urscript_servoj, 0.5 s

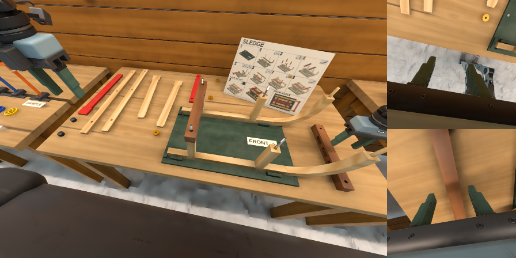R joints 121 62 -103 73 -86 80 13, 554 -507 91, 0 -1 -100, 5 100 -1, 60. L joints 147 72 -93 112 -73 108 42, 419 385 310, 0 0 -100, 0 -100 0, 58. Torso joints 380. Base. Head 10 52. Camera 198 13 515, 60 11 -79, 18 -98 0
servoj([2.1175, 1.0810, -1.8000, 1.2742, -1.5003, 1.3978, 0.2307]) # right
rq_move(115) # right
servoj([2.5655, 1.2526, -1.6228, 1.9482, -1.2660, 1.8917, 0.7381]) # left
rq_move(121) # left
set_torso([0.380])
set_base([0.000, 0.000, 0.0000])
set_head([0.1782, 0.9104])

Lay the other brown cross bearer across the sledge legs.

servoj([2.0368, 1.0583, -1.8006, 1.2349, -1.4971, 1.3201, 0.2066]) # right
servoj([2.5659, 1.2519, -1.6229, 1.9481, -1.2661, 1.8922, 0.7390]) # left
